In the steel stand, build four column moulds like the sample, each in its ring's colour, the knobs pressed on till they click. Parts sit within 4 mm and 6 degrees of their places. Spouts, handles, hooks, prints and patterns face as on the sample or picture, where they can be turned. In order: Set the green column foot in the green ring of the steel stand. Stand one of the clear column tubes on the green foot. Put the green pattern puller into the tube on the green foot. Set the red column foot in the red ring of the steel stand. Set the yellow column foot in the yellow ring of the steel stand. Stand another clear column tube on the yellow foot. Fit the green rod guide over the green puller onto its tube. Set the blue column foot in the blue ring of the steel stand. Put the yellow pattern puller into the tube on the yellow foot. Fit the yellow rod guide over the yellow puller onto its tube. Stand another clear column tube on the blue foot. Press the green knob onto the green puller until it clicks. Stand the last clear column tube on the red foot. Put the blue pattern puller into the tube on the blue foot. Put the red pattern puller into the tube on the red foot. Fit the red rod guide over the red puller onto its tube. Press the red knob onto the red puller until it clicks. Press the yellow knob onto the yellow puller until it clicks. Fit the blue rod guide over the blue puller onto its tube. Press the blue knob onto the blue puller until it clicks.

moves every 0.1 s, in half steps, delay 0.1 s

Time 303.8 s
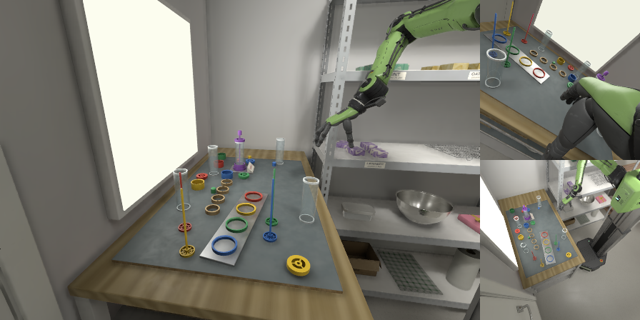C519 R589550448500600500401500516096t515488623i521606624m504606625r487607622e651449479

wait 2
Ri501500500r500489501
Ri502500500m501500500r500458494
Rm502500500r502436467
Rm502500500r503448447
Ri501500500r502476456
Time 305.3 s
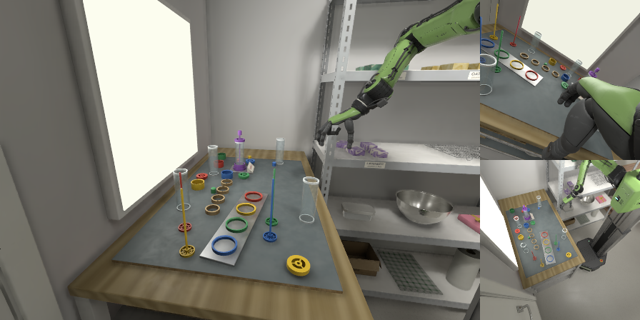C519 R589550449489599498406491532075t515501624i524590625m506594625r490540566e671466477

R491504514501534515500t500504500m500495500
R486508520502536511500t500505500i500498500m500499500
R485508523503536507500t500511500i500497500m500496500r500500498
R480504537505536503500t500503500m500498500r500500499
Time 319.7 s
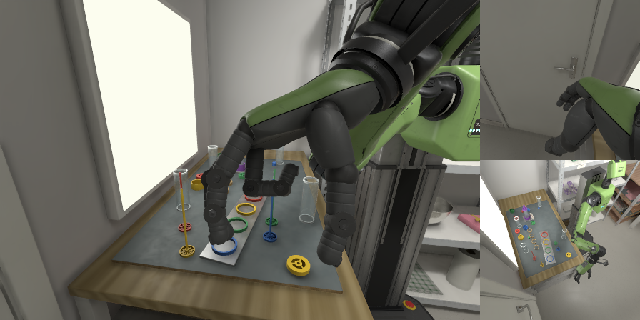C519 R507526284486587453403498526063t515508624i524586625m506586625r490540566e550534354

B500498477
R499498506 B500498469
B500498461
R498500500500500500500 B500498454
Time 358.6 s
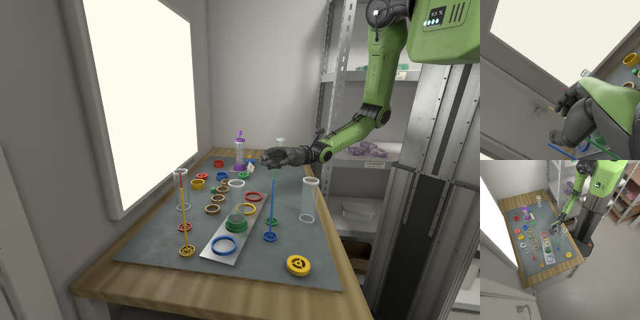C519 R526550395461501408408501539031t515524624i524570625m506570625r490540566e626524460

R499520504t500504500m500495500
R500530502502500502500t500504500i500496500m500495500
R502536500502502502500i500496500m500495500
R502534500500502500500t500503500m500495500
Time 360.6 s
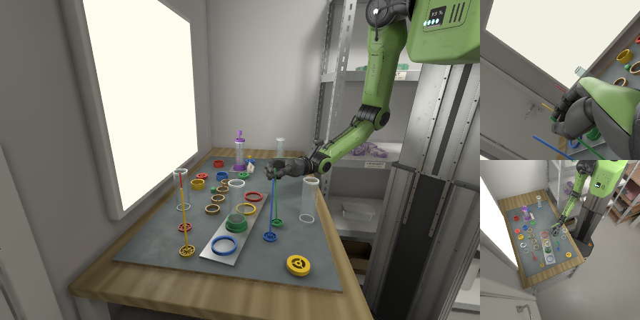C519 R525556396461500408408500539002t515536624i524554625m507552625r490540562e624525458

R492410498498496502500r500501498
R486398497498494502500
R475396495497494504500
R463398490497494504500i500498500r500501498
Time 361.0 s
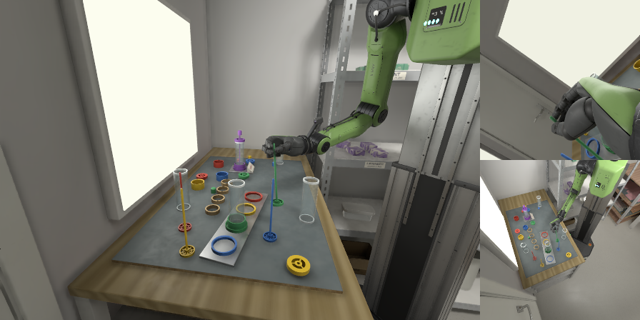C519 R522535395465498406406499535002t515536624i523554625m506551625r490541560e624523465

R448408485
R437418481500502500500
R423432476503506496500
R417452475503510496500
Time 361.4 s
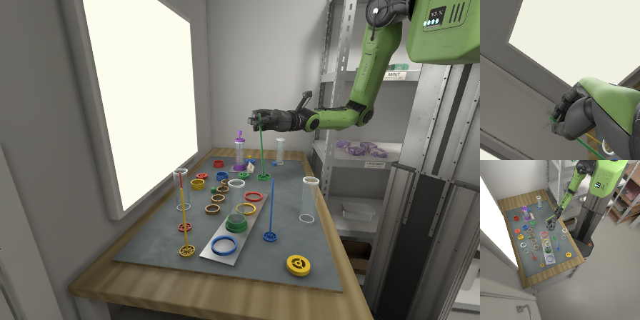C519 R509516392464499407407499536002t515536624i524554625m506551625r490542558e611524466

R433496478503508496500
R455534483500506498500
R478530489500504498500
hold
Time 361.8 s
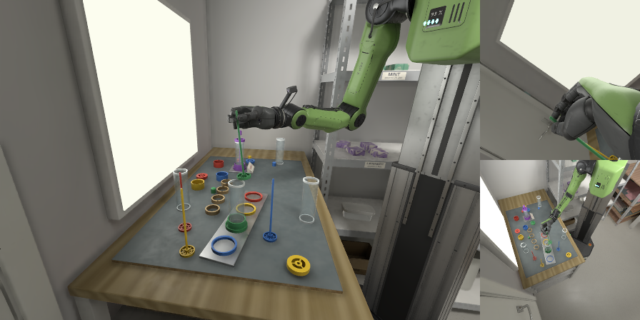C519 R498519389460501409409500540002t515536624i524554625m506551625r490542558e603526458

R500502500500500500500
hold
hold
R500500498505498513500
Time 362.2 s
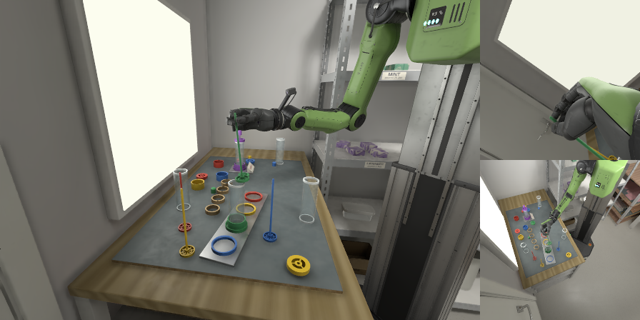C519 R498519389459500409409500541002t515536624i524554625m506551625r490542558e603526458

R502500498510496522500
R502500500507498516500
R502500500
R500500500500500502500
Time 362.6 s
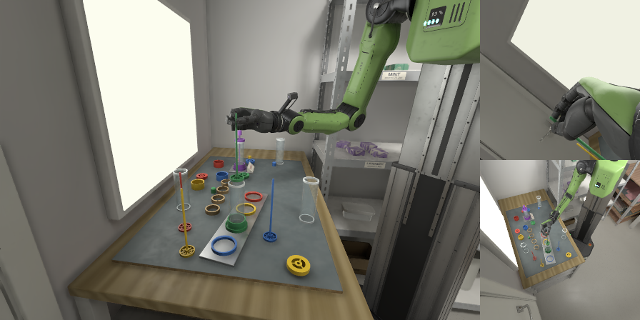C519 R498519389461501408409488539002t515536624i524554625m506551625r490542558e603526458

hold
hold
R502504500
R502508500
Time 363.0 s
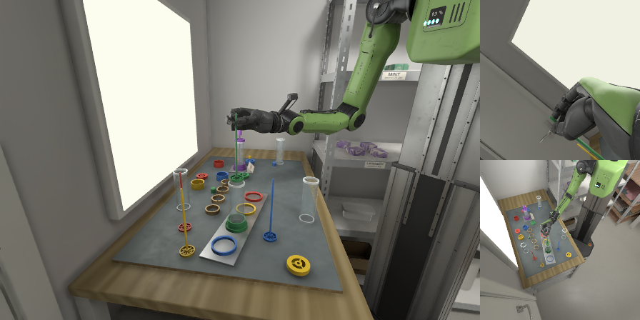C519 R498520389461500408409488539002t515536624i524554625m506551625r490542558e603526458

R502514500
R500522498
R500538498
R500554500500502502500
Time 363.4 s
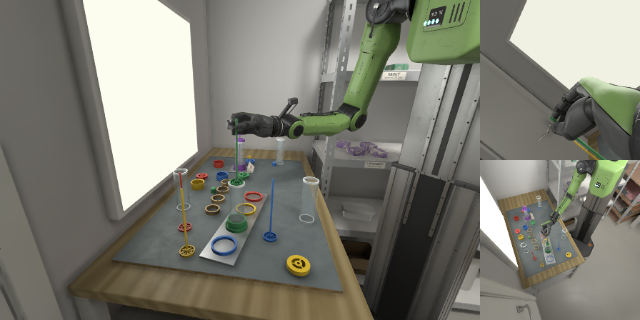C519 R498525388461500408409488539002t515536624i524554625m506551625r490542558e604526456

R502574500
R502588500500502500500
R500590500
R500584498500502500500
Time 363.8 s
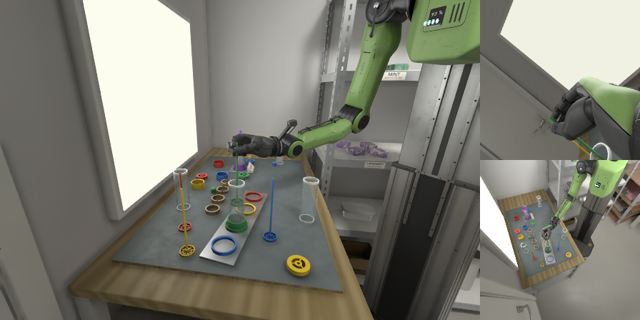C519 R498543389459499409410488541002t515536624i524554625m506551625r490542558e603527451

R502570498500502500500
R502552500
R500534500502502498500
R500520500
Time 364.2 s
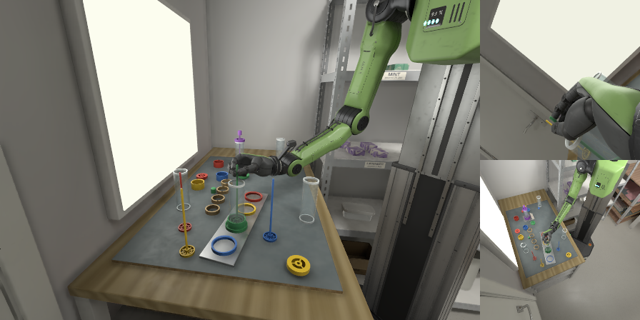C519 R499555388458500409410487542002t515536624i524554625m506551625r490542558e599527446

R500508500
hold
hold
Rt500504499m500497498
Rt500501500i500499500m500499500
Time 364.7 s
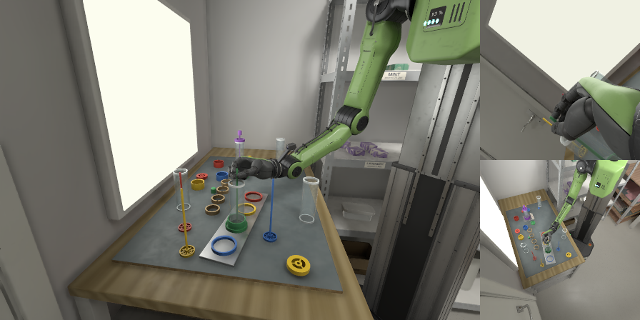C519 R498556388458500409410488542002t515536624i524554625m506551625r490542558e599527446

Rt500499500i500501500m500501500
Rt500498500i500503500m500502500
Rt500497500i500504500m500504500
Rt500496500i500505500m500505500
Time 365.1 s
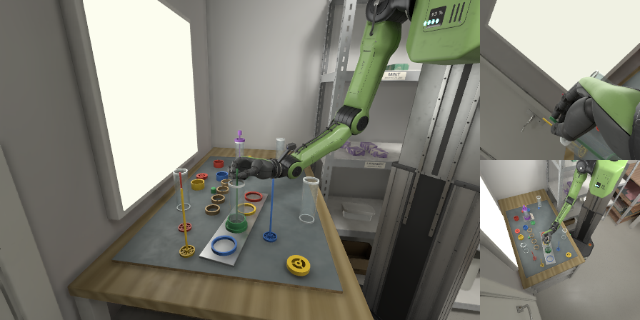C519 R498556389458500409410488542006t515533625i524556625m507554625r490542558e599527446

Rt500489500i500512500m500516500r500499503
Rt500482500i500519500m500521500r500499505
Rt500476500i500524500m500525500r500499505
Rt500483500i500519500m500519500r500499504
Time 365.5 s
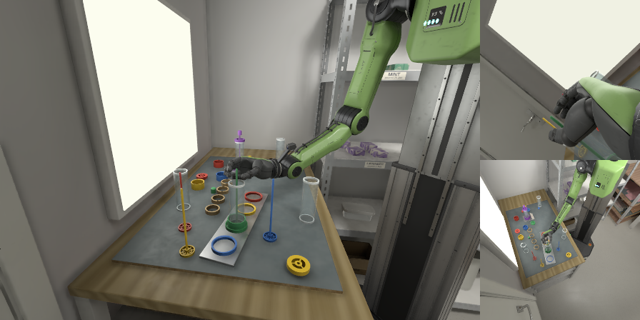C519 R498556389458500409410488542044t515516625i524575625m507575626r490541563e599527446

Rt500491500r500499503
hold
hold
hold
R500494500
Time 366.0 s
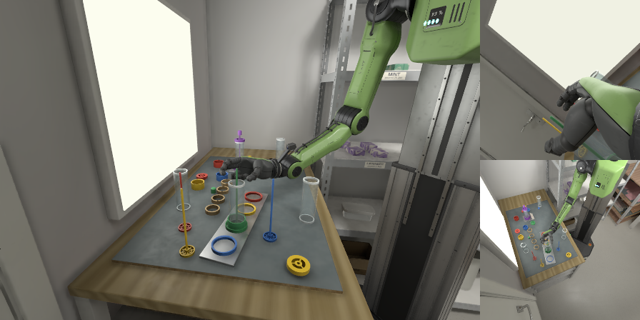C519 R498556389458500409410488542064t515507625i524586625m507586626r490540566e599527446

R500468500
R497438504502498500500
R483424521511498498500
R467426540521500498500
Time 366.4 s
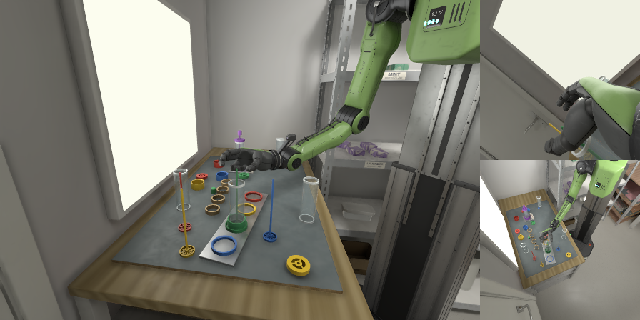C519 R497545390459504409410487541064t515507625i524586625m507586626r490540566e601527452

R454444556529502498500
R446464562532504494500
R449476561532506492500
R455482558535508491500
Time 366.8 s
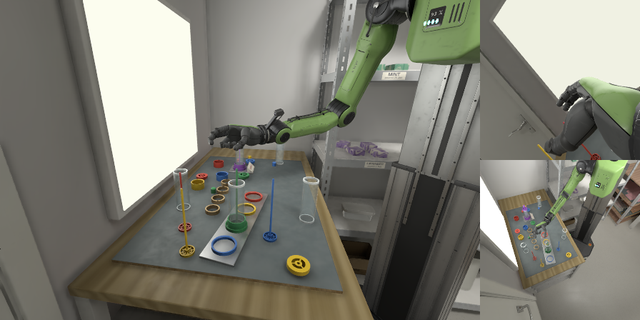C519 R487537404457526414410481539064t515507625i524586625m507586626r490540566e594522467

R464486558535510491500
R471486561533510490500
R481486563533510490500
R489486565533510488500
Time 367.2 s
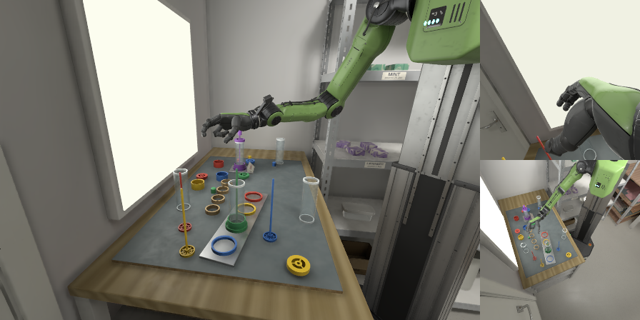C519 R481534418454550427411477540064t515507625i524586625m507586626r490540566e589515480

R495486564533512488500
R497486563533512490500
R503488564531512488500
R507488565529516488500
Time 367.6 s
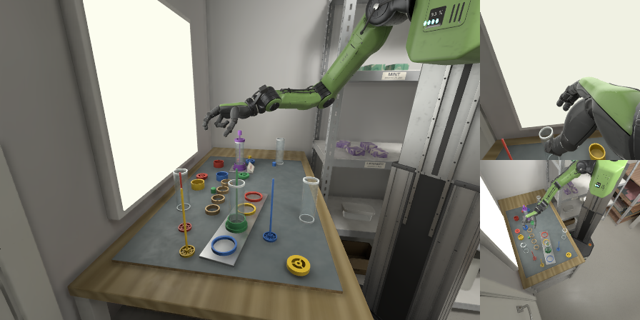C519 R480532433453570446413475542064t515507625i524586625m507586626r490540566e585505491

R509488565529518488500
R511488564529518488500
R515488564527520487500
R516490560523522488500
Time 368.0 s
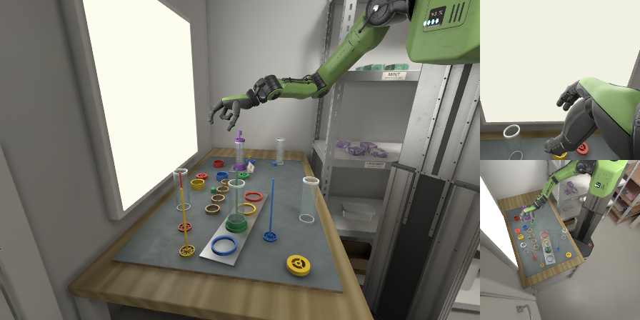C519 R483530449455584469417473549064t515507625i524586625m507586626r490540566e583496500

R510494539514514493500
hold
hold
R498498498500500500500
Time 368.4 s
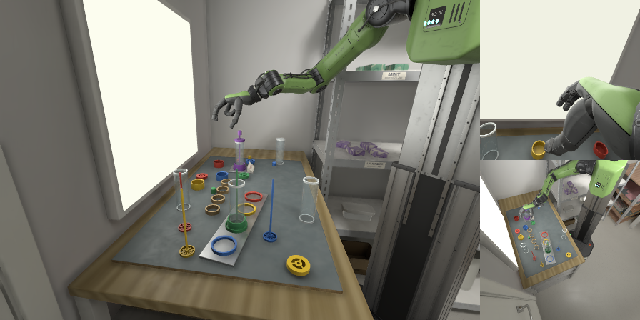C519 R484530454456587477420473553064t515507625i524586625m507586626r490540566e582493502

hold
R500506498
R500516500e500516500
R500526500e500526502
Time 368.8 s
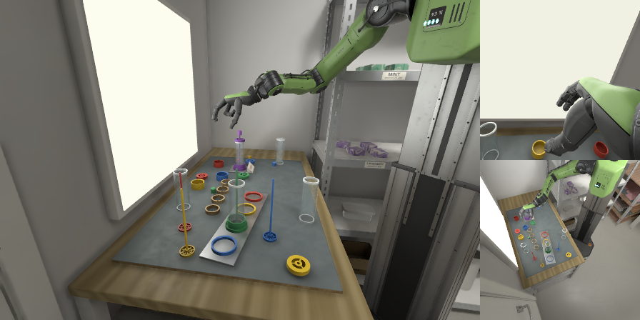C519 R484531454456587477420473553064t515507625i524586625m507586626r490540566e582494501

R500536498e500536502
R500544498e500542498
R500552500e503548496
R500552500e503548496
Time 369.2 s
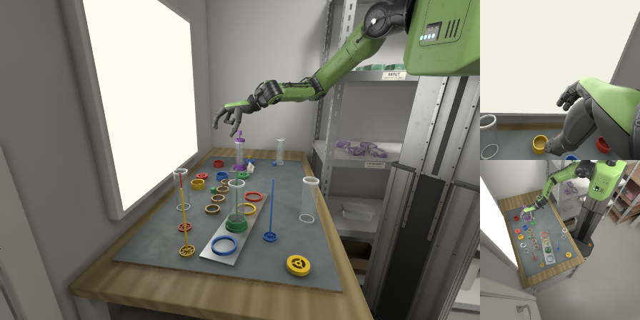C519 R484541454456587477419473553064t515507625i524586625m507586626r490540566e582504501

R500548498e502546498
R502546498e500546498
R502546498e500544500
R500544500e500544500
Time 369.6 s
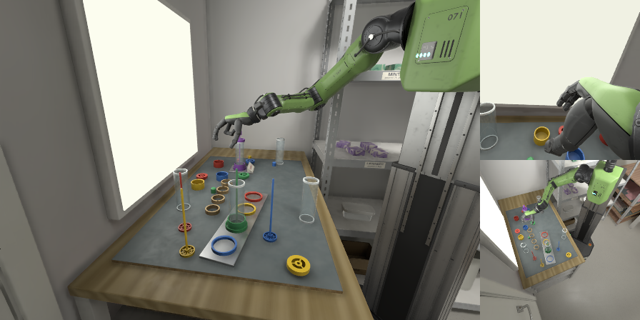C519 R484552454456587477419473553064t515507625i524586625m507586626r490540566e582514501

R500542500e500544500
R500546500e500546498
R502546498e500546498
R502544498e500544500
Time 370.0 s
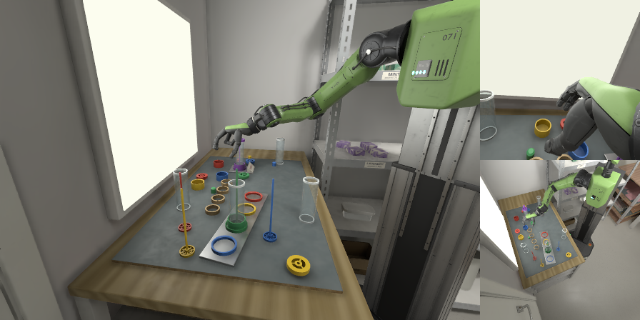C519 R484562454456587477419473553064t515507625i524586625m507586626r490540566e582524501

R500544500e500544500
R500546500e500546498
R500544498e500544500
R500544498e500544500
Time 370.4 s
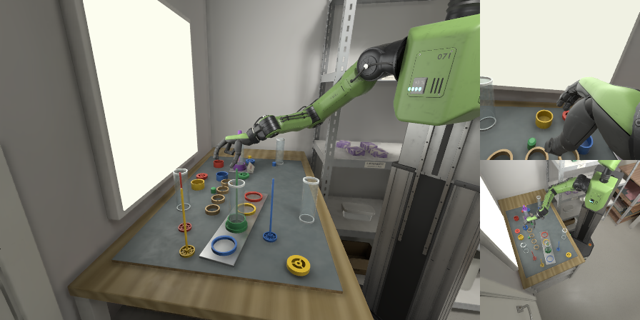C519 R484571454456587477419473553064t515507625i524586625m507586626r490540566e582534501

R500544500e500544500
R500542500e500542500
R502538500e500540502
R502528498e497532504
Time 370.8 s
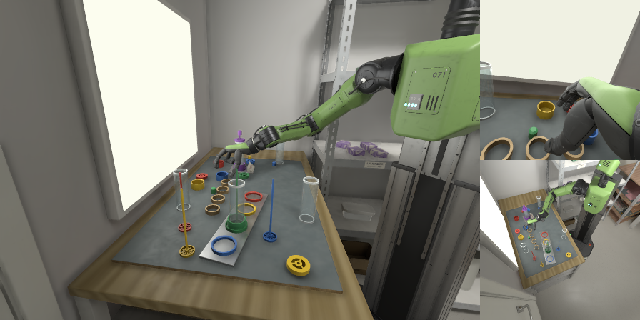C519 R484581454456587477419473553064t515507625i524586625m507586626r490540566e582544501

R500518498e498520502
hold
hold
hold
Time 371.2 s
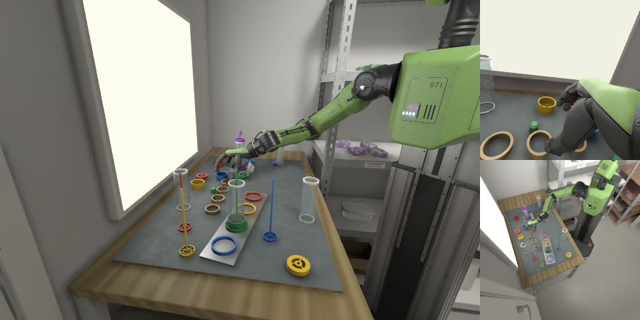C519 R484583454456587477420473553064t515507625i524586625m507586626r490540566e582546501

hold
R475498532511510498500
R450494563524518495500
R442494574526522491500
R446492575523522488500
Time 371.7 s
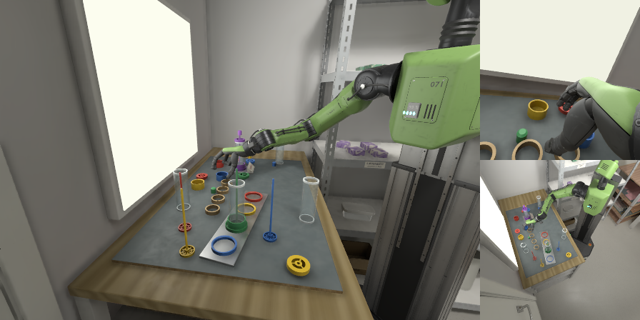C519 R477582463457590491423469556064t515507625i524586625m507586626r490540566e577548497

R452490574521522486500
R460488576520522484500
R467490573516522481500
R473490570513522478500
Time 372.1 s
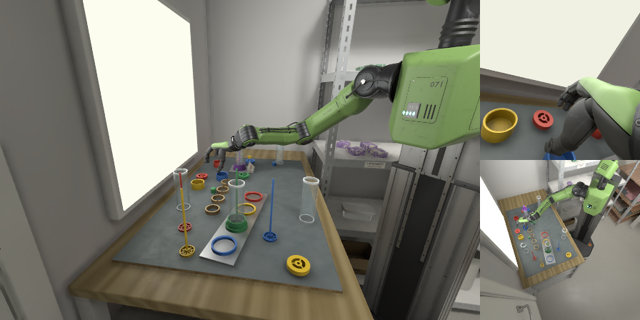C519 R468581480468594511430468564064t515507625i524586625m507586626r490540566e567549490

R482492568509524477500
R490492567507522477500
R497492565503522474500
R502492562501522474500
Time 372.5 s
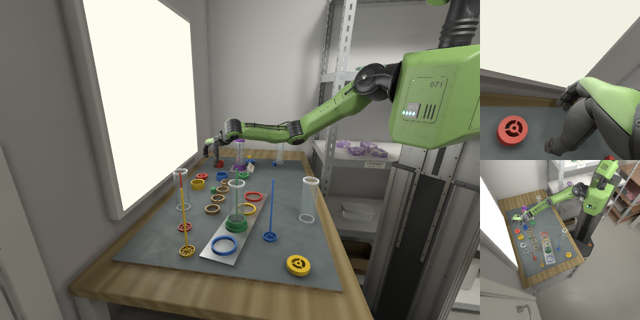C519 R465580495488597521437477574064t515507625i524586625m507586626r490540566e557545483

R508496559497520473500
R512498562495520474500
R516504571495516474500
R521516578495510474500
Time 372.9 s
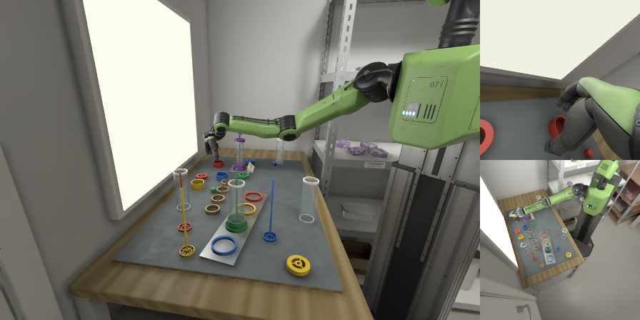C519 R467580508512598518446491583064t515507625i524586625m507586626r490540566e549538480

R518538561498498479500
R513552537501488486500
R507536518
R501512504
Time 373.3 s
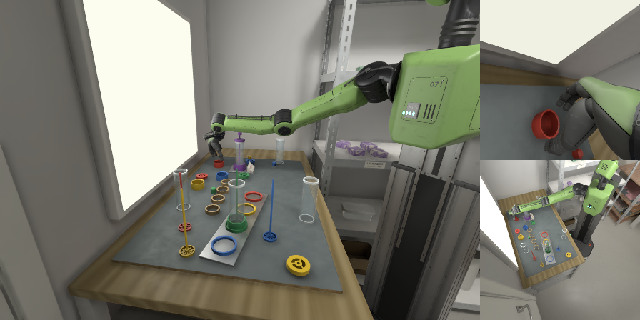C519 R471588520525595517443501582064t515507625i524586625m507586626r490540566e546536479

hold
hold
R498510500500496500500t500502500i500496500m500496500
R498520502500494500500t500503500i500495500m500495500
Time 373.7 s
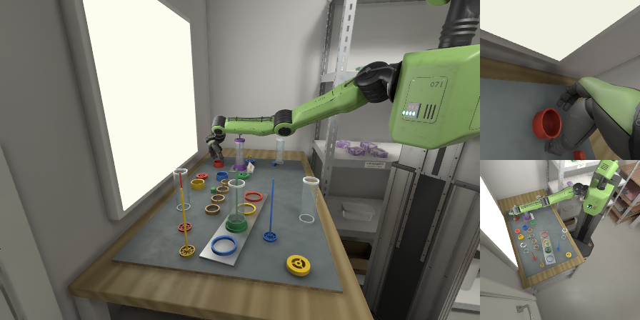C519 R471588520524595517442500582064t515507625i524586625m507586626r490540566e546536478

R498522502500494500500i500495500m500495500
R500520500500496500500t500503500i500495500m500495500
R500512500t500503500i500495500m500495500
R500504500t500503500i500495500m500494500
